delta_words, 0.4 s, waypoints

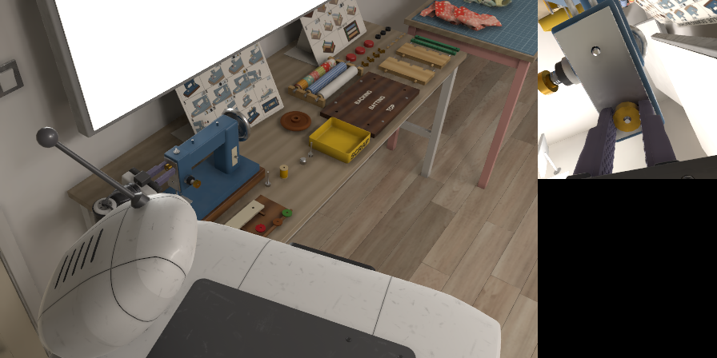R -287 1041 1212, 60 0 80, -78 -19 59, 22. Base. Camera 1266, 0 66 75, 100 0 0

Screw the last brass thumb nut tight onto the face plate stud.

R right 1 up 1 tipaway 30 tipleft 40 close 6 B500500500
